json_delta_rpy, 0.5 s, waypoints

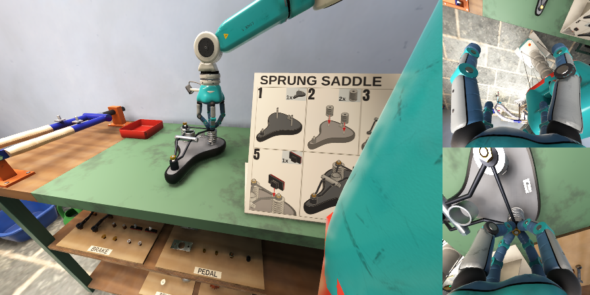R 475 -403 105, 0 0 -100, -60 -80 0, 9, tips 0 -11 123, 12 0 123, 0 12 123, -13 0 123. L 420 -9 525, 0 0 -100, 0 -100 0, 126, tips 0 73 123, 73 0 123, 0 -73 123, -73 0 123. Base. Head -49 29. Camera 137 -68 276, 58 -66 -48, -75 -66 0

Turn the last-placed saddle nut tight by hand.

{"right": {"position": {"x": -0.5, "y": 0.5, "z": 0.2}, "rotation": {"roll": 0.3, "pitch": 0.4, "yaw": -66.7}, "grip": 0.00, "thumb": {"thumb_x": 0.0, "thumb_y": 3.0, "thumb_z": -1.5}, "index": {"index_x": -7.9, "index_y": 0.0, "index_z": -4.0}, "middle": {"middle_x": 0.5, "middle_y": -5.9, "middle_z": -2.6}, "ring": {"ring_x": 5.8, "ring_y": 0.0, "ring_z": -2.8}}, "left": {"position": {"x": -0.5, "y": -0.2, "z": 0.2}, "rotation": {"roll": 0.0, "pitch": -0.1, "yaw": 0.0}}, "base": {"forward": 0.1, "left": 0.0, "turn_left": 0.0}}
